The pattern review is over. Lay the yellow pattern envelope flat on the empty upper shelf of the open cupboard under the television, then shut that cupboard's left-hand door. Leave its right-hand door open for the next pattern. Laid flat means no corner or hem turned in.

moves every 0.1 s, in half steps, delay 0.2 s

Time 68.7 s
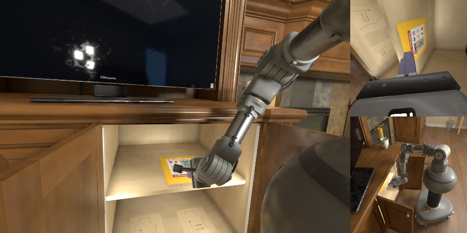C509 R517583400482556581488417554000e570479367

R436412419481506497500
R434408423481506497500
R434408423481506497500
R434408423482506495500
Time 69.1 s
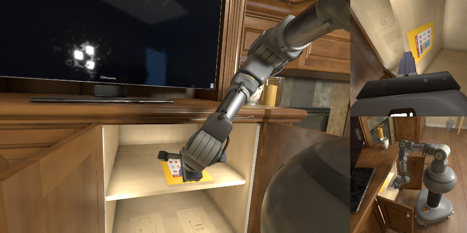C509 R507571383487568573488426566000e564468368

R430410421482506495500
R428414422483506498500
R424418420483506498500e438458490
R421422418483506498500e436466489
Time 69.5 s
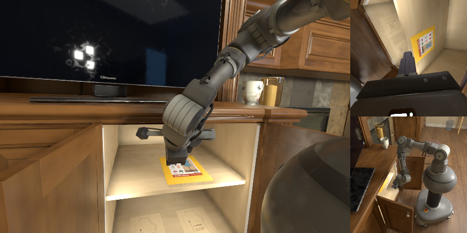C509 R496554370491575565489434575000e555456368

R418422419483506498500e431472485
R418422419483508498500e427474480
R416422418482508500500e428474478
R417422417482508500500e427476476
